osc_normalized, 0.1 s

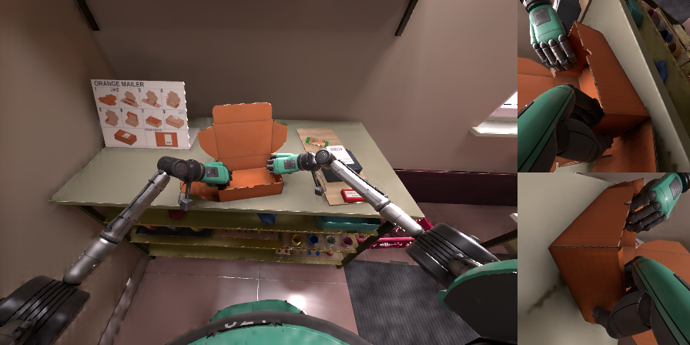R 590 -141 40, 69 14 -71, -12 99 8, 4, tips 15 38 123, 21 57 124, 5 57 125, -13 58 121, -28 57 109. L 531 82 42, 42 7 -91, -12 99 2, 0, tips 14 -41 123, 21 -54 123, 5 -55 122, -12 -68 122, -27 -70 110. Base. Head -7 44. Camera 107 -9 548, 68 -9 -73, -12 -99 1

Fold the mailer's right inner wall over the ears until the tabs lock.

[-0.006, 0.001, -0.012, 0.000, 0.000, 0.000, 1.00, -0.005, -0.021, 0.013, 0.000, 0.023, 0.007, -0.002, 0.015, 0.006, 0.000, 0.000, 0.000, 0.000, 0.000, 0.000, 0.000, 0.000, -0.013, 0.000, 0.000, 0.000, 1.00, -0.005, 0.032, 0.011, 0.000, 0.000, 0.000, 0.000, 0.000, 0.000, 0.000, 0.000, 0.000, 0.000, 0.000, 0.000, 0.000, 0.000, 0.000, 0.000, 0.000]
